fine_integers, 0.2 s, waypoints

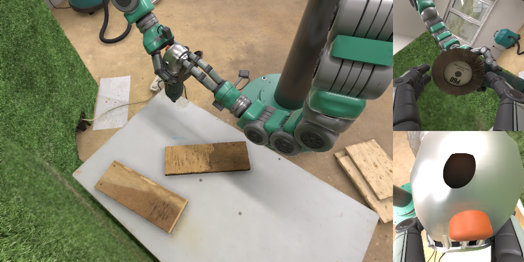R 597 -106 348, -10 64 -76, 99 16 0, 47, tips 0 -34 144, 12 29 146, -12 30 148. L 589 -44 409, 20 -94 27, -35 -32 -88, 105, tips 0 61 146, 12 -61 147, -12 -61 147. Camera 848 334 856, -28 -42 -86, -78 62 -6
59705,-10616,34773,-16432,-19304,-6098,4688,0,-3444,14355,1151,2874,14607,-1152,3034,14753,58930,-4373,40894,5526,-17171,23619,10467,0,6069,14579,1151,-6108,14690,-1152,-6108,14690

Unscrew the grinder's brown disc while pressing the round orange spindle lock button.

59747,-10710,35122,-16441,-19401,-6108,3202,0,-623,13639,1152,356,13807,-1151,-257,13356,58922,-4367,40901,5530,-17155,23629,8233,0,5536,14576,1152,-5017,14689,-1151,-5017,14688
